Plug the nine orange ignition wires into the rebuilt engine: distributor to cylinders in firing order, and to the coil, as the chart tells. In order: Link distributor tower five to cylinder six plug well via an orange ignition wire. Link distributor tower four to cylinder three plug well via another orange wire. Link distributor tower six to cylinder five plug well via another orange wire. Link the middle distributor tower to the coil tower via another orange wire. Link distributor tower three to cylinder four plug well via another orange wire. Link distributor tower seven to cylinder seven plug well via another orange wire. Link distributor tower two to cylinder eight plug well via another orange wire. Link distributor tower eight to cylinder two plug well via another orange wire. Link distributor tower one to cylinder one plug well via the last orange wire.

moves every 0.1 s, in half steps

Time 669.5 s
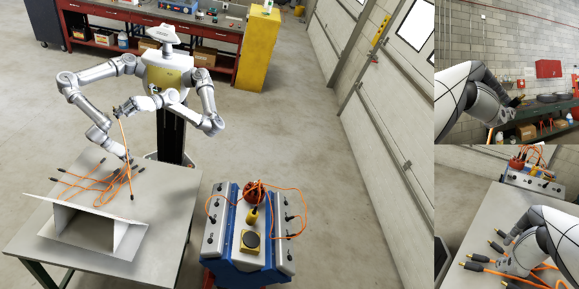C542 R402781513508595531594503467015t515529635i516572636m507547581r489543572e319701565 L419667465421550465512569571000t517461634i518439635m507451568r489453560e521718532

Lt499485495
Lt499485495
Lt499485495
Lt499485495
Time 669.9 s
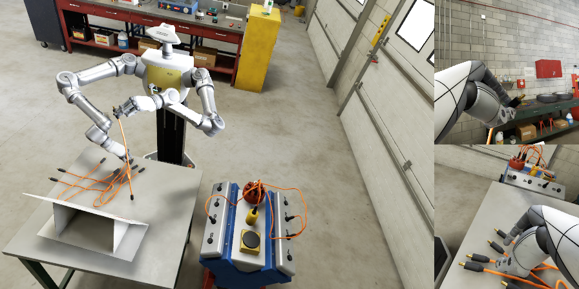C542 R402781513508595531594503467015t515529635i516572636m507547581r489543572e319701565 L419667465421550465512569571000t517461634i518439635m507451568r489453560e521718532

Lt499485495
Lt499485495
Lt499485495
Lt499485495
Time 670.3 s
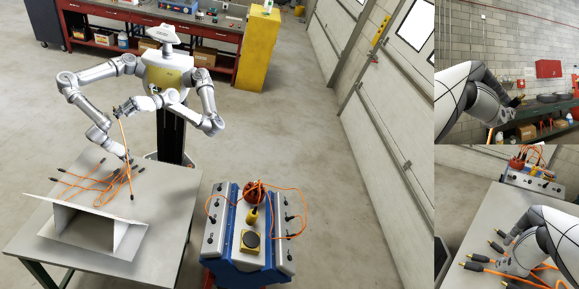C542 R402781513508595531594503467015t515529635i516572636m507547581r489543572e319701565 L419667465421550465512569571000t517461634i518439635m507451568r489453560e521718532

Lt499485495
Lt499485495
Lt499485495
Lt499485495
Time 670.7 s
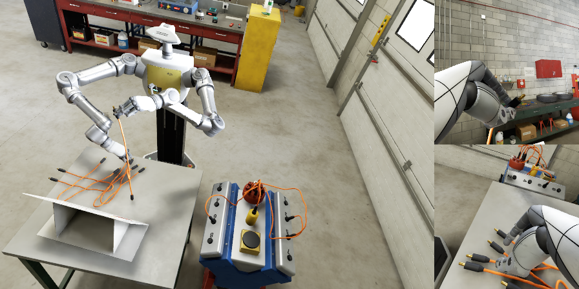C542 R402781513508595531594503467015t515529635i516572636m507547581r489543572e319701565 L419667465421550465512569571000t517461634i518439635m507451568r489453560e521718532

Lt499485495
Lt499485495
Lt499485495
Lt499485495
Lt499485495
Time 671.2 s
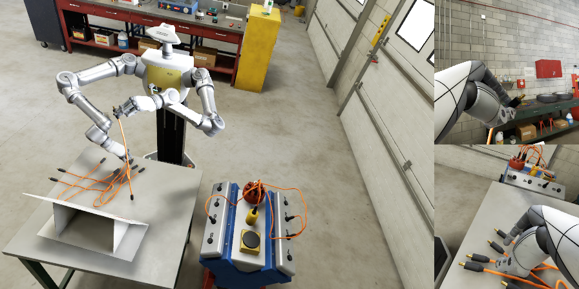C542 R402781513508595531594503467015t515529635i516572636m507547581r489543572e319701565 L419667465421550465512569571000t517461634i518439635m507451568r489453560e521718532

Lt499485495
Lt499485495
Lt499485495
Lt499485495
Lt499485495
Lt499485495
Lt499485495
Lt499485495
Lt499485495
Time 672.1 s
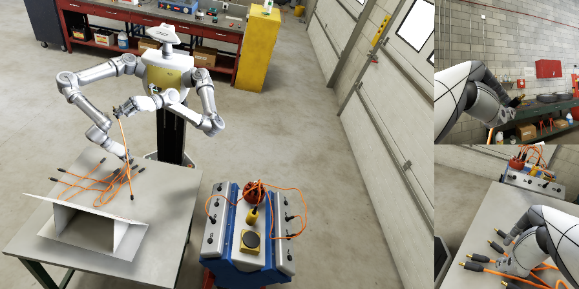C542 R402781513508595531594503467015t515529635i516572636m507547581r489543572e319701565 L419667465421550465512569571000t517461634i518439635m507451568r489453560e521718532

Lt499485495
Lt499485495
Lt499485495
Lt499485495
Lt499485495
Lt499485495
Lt499485495
Lt499485495
Lt499485495
Lt499485495
Lt499485495
Lt499485495
Lt499485495
Lt499485495
Lt499485495
Lt499485495
Lt499485495i502514495
Lt499485495
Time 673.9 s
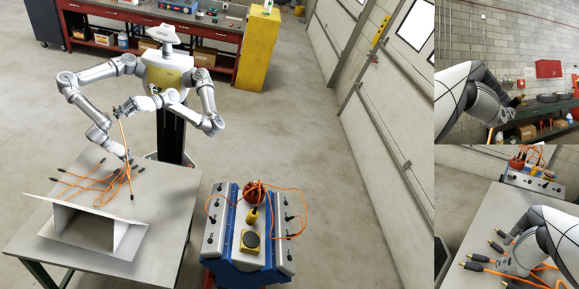C542 R402781513508595531594503467015t515529635i516572636m507547581r489543572e319701565 L419667465421550465512569571000t517461634i517438635m507451568r489453560e521718532

Lt499485495
Lt499485495
Lt500485495
Lt500485495
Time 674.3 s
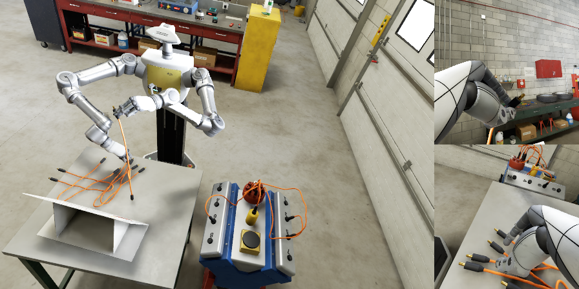C542 R402781513508595531594503467015t515529635i516572636m507547581r489543572e319701565 L419667465421550465512569571000t517461634i517438635m507451568r489453560e521718532

Lt500485495
Lt500485495
Lt500485495
Lt499485495
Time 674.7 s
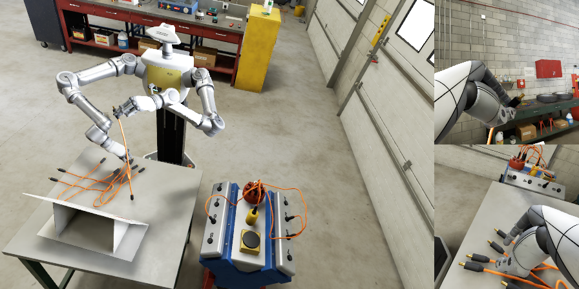C542 R402781513508595531594503467015t515529635i516572636m507547581r489543572e319701565 L419667465421550465512569571000t517461634i517438635m507451568r489453560e521718532

Lt499485495
Lt499485495
Lt499485495i503515494
Lt499485495
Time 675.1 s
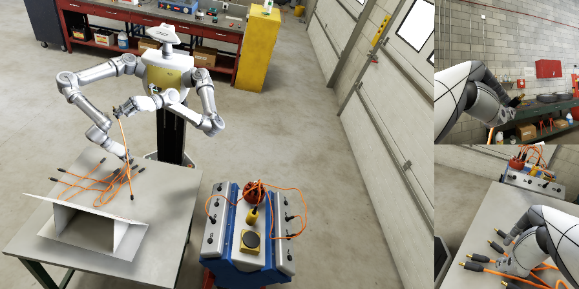C542 R402781513508595531594503467015t515529635i516572636m507547581r489543572e319701565 L419667465421550465512569571000t517461634i518438635m507451568r489453560e521718532

Lt499485495
Lt499485495
Lt499485495
Lt499485495
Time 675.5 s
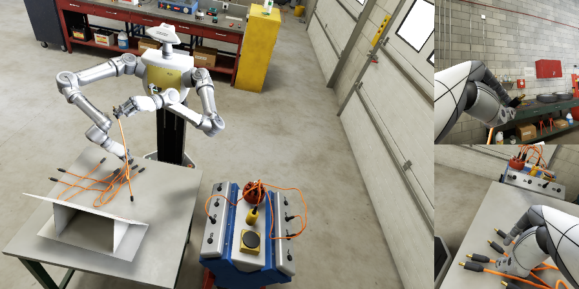C542 R402781513508595531594503467015t515529635i516572636m507547581r489543572e319701565 L419667465421550465512569571000t517461634i518438635m507451568r489453560e521718532

Lt500485495
Lt500485495
Lt500485495
Lt500485495
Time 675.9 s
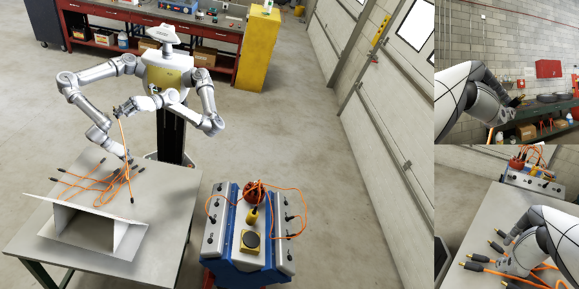C542 R402781513508595531594503467015t515529635i516572636m507547581r489543572e319701565 L419667465421550465512569571000t517461634i518439635m507451568r489453560e521718532

Lt500485495
Lt500485495
Lt500485495
Lt500485495
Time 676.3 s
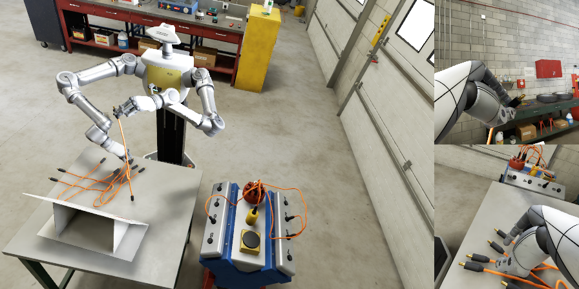C542 R402781513508595531594503467015t515529635i516572636m507547581r489543572e319701565 L419667465421550465512569571000t517461634i518439635m507451568r489453560e521718532

Lt500485495
Lt500485495
Lt500485495
Lt500485495
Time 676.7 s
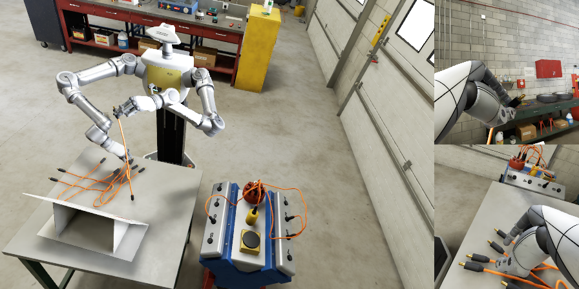C542 R402781513508595531594503467015t515529635i516572636m507547581r489543572e319701565 L419667465421550465512569571000t517461634i518439635m507451568r489453560e521718532

Lt500485495
Lt500485495
Lt500485495
Lt500485495
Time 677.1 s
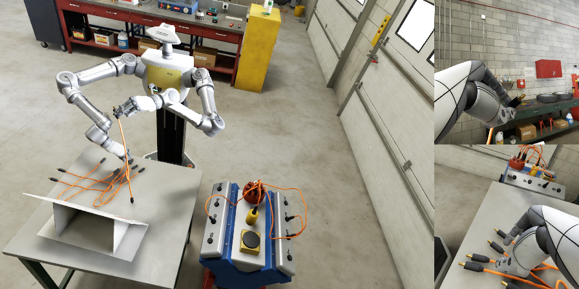C542 R402781513508595531594503467015t515529635i516572636m507547581r489543572e319701565 L419667465421550465512569571000t517461634i518439635m507451568r489453560e521718532

Lt500485495
Lt500485495
Lt500485495
Lt500485495
